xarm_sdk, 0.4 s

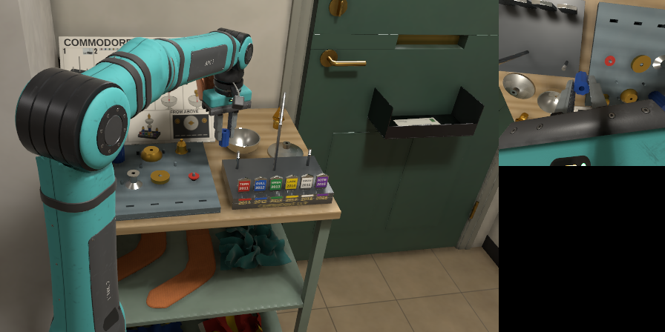R 604 -179 923, 1 1 -100, -56 83 1, 24. Camera -502 -244 1590, 82 0 -57, 5 -100 8
arm.set_servo_cartesian([604.2, -178.6, 923.2, 179.7, 0.6, -146.2])
arm.set_gripper_position(189)

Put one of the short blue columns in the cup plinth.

arm.set_servo_cartesian([608.8, -219.0, 921.4, 180.0, 0.1, -151.6])
arm.set_gripper_position(1)
